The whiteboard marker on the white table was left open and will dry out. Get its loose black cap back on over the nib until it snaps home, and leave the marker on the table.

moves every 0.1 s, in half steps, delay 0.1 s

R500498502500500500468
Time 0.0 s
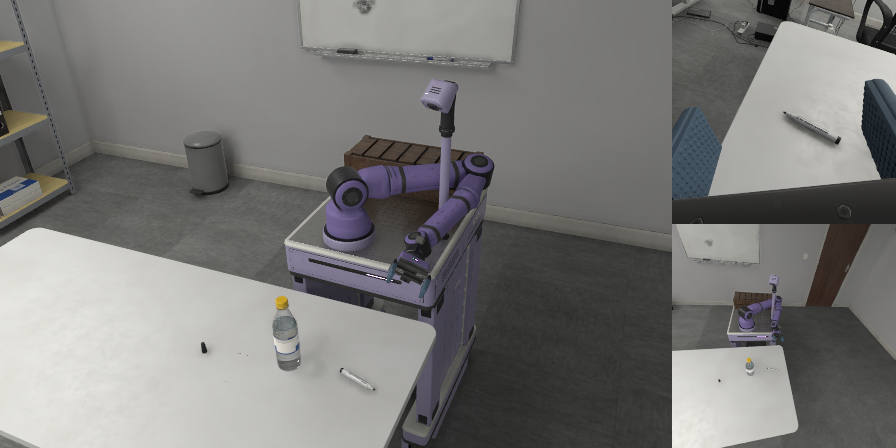C531 R535769605473507404412458522094e609744736

R496506491502498500500e503502482
R493510484504498501500e505504473
R496506489e503504482
hold
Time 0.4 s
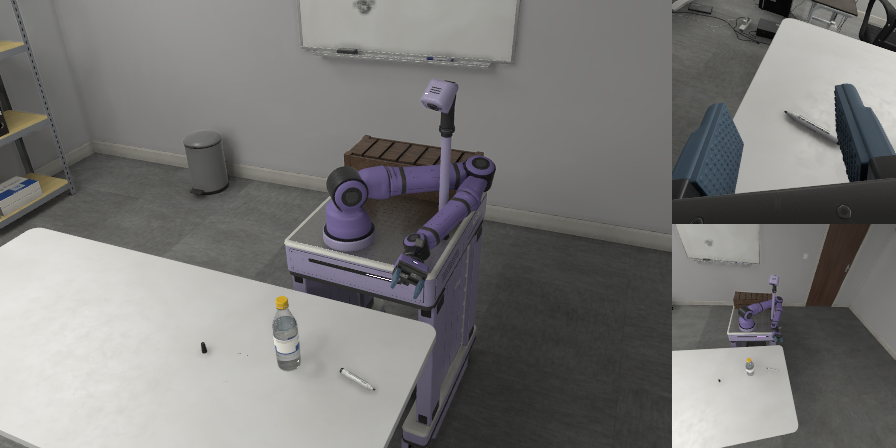C531 R534771603474509404412458520062e609744733

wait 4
R497498504
hold
hold
R504496501
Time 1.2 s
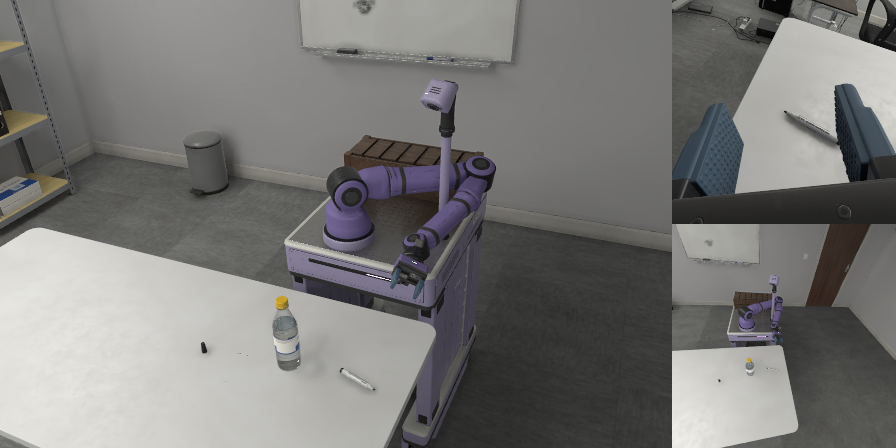C531 R534770603474509404412458520062e609745732

R521484498502498500500
R544470496502496502500
R567454492502492502500
R583442492502490502500
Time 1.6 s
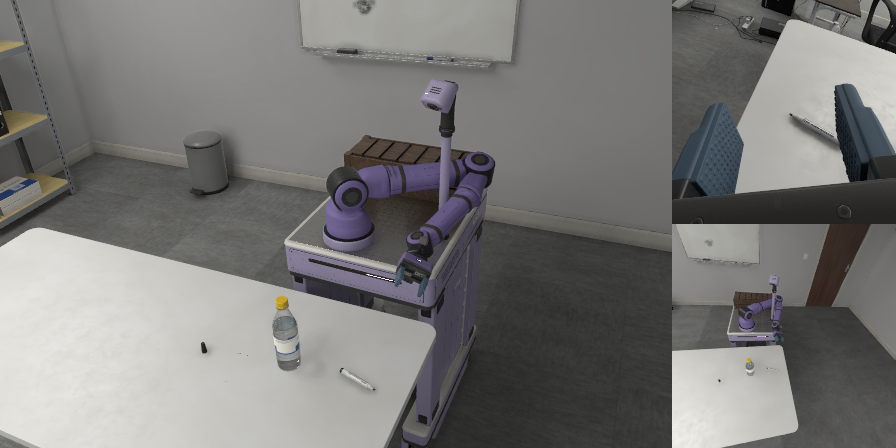C531 R539767602475509404412457519062e609741735

R593430491502490502500
R603422493502488502500
R607416496502488502500
R606414498502488502500
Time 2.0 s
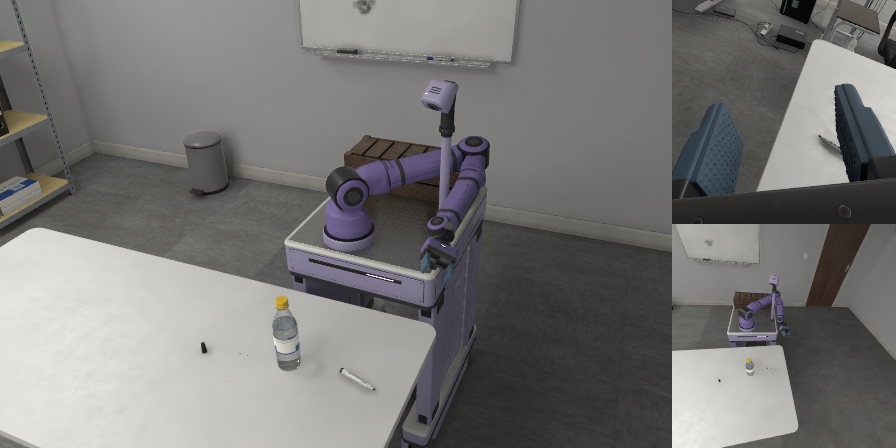C531 R559753600483511402411455511062e606728744

R602414501502488500500
R599412505500488500500
R598408509500488500500
R593408512500488500500
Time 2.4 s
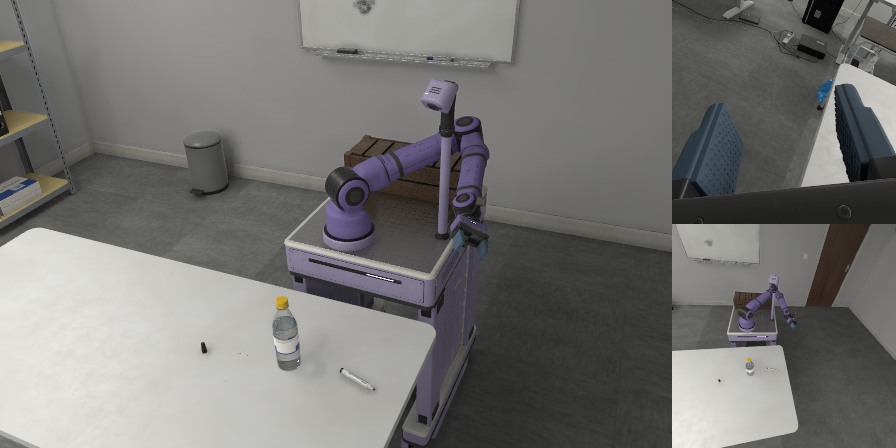C531 R582734600491512401411454502062e600712752

R589404515500488500500
R588398519500488500500
R583398522500488500500
R579394523500488498500
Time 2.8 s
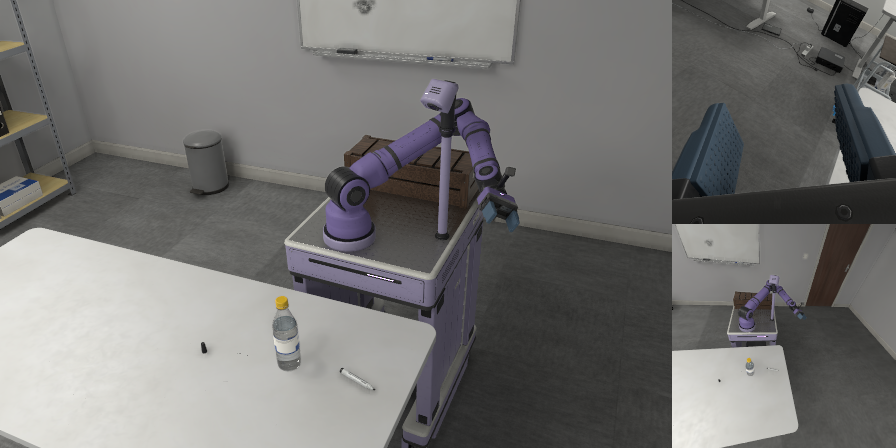C531 R603713603500512401412453495062e593697756

R572392526500488498500e462438507
R570388530498488498500e462442505
R563386531499488496500e459442502
R557382531499488496500e458442498
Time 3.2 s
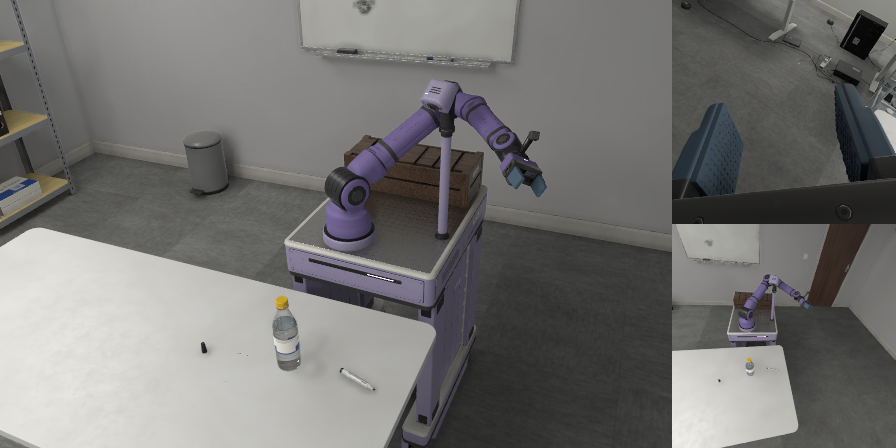C531 R619689608508513401412454487062e584683758

R548380534497490495500e458442496
R542376535497490493500e457444492
R531374530497490493500
R519372528497490493500
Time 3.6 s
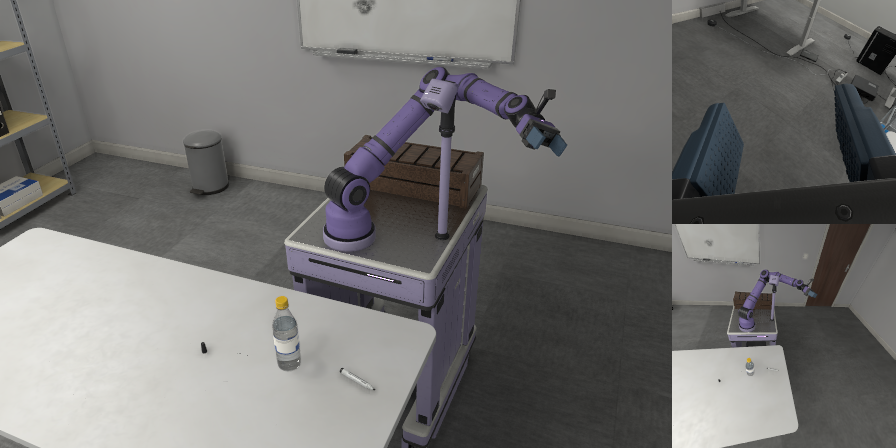C531 R630663615516511402412458481062e575670757

R508370524496490491500
R493370513494492489500e444440471
R474372497492494486500e447444467
R455378481493494484500e453452467
